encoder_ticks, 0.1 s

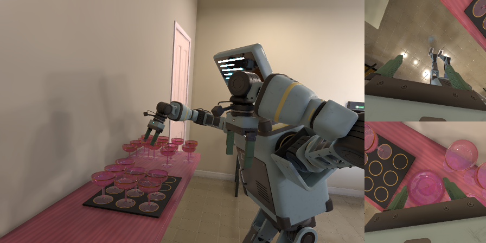R joints 111 73 -80 105 88 -77 13, 523 -393 146, 41 15 -90, 34 -94 0, 86. L joints 157 67 -102 121 -56 108 -122, 325 317 272, 0 0 -100, 0 -100 0, 110. Torso joints 468. Base. Camera 641 947 465, -22 -96 -14, -98 21 6
3307,2873,1142,3238,3052,1177,2192,86,3832,2810,885,3428,1405,3273,656,110,468,0,0,2048

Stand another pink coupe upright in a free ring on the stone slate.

3312,2820,1153,3278,3029,1156,2286,82,3832,2810,886,3428,1406,3273,656,110,468,0,0,2048
